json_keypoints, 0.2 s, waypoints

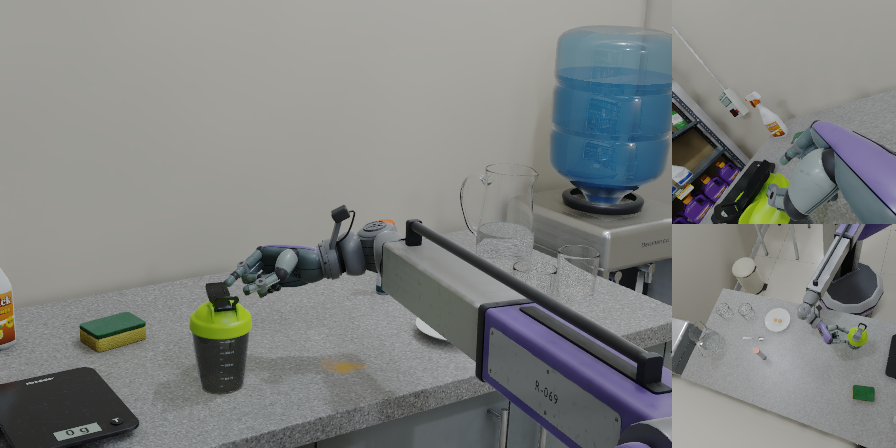R 673 -539 146, 48 83 -29, 86 -51 -1, 9, tips 15 25 122, 15 70 123, 6 29 74, -8 26 70, -18 29 63. Camera 210 846 695, 21 -93 -29, -97 -23 3
{"arm": {"points": [615.0, -638.6, 180.5, 660.3, -531.9, 145.9, 685.6, -546.8, 145.6], "thumb": [15.3, 24.9, 121.9], "index": [15.0, 69.9, 123.0], "middle": [5.8, 28.7, 74.0], "ring": [-8.0, 26.4, 70.1], "little": [-17.5, 28.8, 63.0]}}

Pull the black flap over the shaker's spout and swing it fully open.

{"arm": {"points": [618.7, -621.4, 175.5, 664.2, -514.3, 142.6, 689.6, -529.3, 142.3], "thumb": [15.4, 25.0, 121.9], "index": [15.1, 69.9, 122.6], "middle": [5.7, 28.7, 74.0], "ring": [-8.7, 26.2, 68.6], "little": [-16.5, 29.5, 64.0]}}
